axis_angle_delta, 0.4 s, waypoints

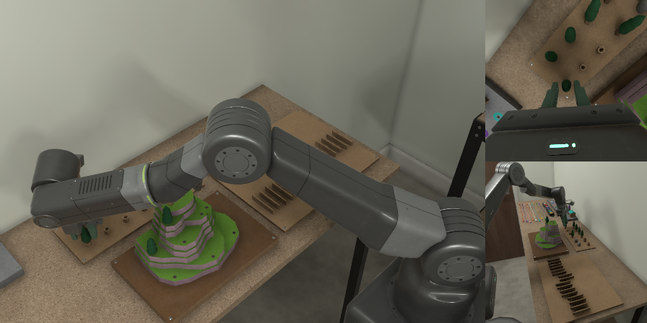R 651 411 43, 16 -13 -98, -64 -76 0, 30. Base. Camera -143 697 972, 53 -50 -68, -69 -72 -1

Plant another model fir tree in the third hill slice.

position: 0.0 0.0 0.0; rotation: -0.77 0.64 -0.04 0.1; gripper: 2.7
